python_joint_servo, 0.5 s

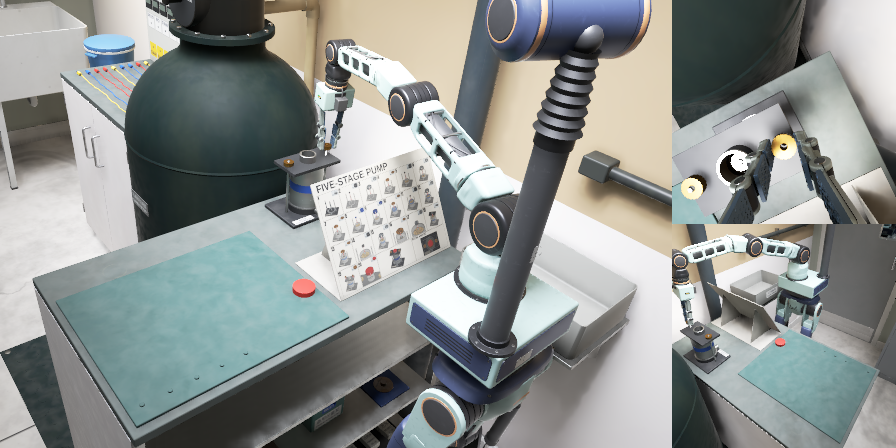R joints 11 66 -5 28 5 79 -1, 743 -148 215, 12 -2 -99, -21 -98 0, 29. Torso joints 447. Base. Camera -464 911 974, 61 -57 -55, -64 -76 8
arm.servo_j([0.184, 1.159, -0.090, 0.487, 0.088, 1.378, -0.019])
arm.gripper.move(0.029)
torso.move(0.447)
base.move(0.000, 0.000, 0.000)

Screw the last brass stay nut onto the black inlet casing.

arm.servo_j([0.182, 1.156, -0.090, 0.532, 0.087, 1.335, -0.021])
arm.gripper.move(0.018)
